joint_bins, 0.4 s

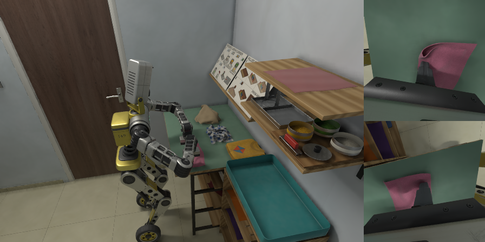R joints 68 43 -89 117 69 -85 -16, 361 -140 794, 1 1 -100, -100 0 -1, 0. L joints 69 17 -89 102 68 -89 -5, 365 8 794, 1 1 -100, 100 -1 1, 0. Torso joints 366. Base. Camera 158 -1208 1826, 12 84 -53, 98 -17 -5

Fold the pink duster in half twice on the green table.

134 129 132 133 135 121 131 35 132 129 133 133 134 123 130 35 128 128 128 128
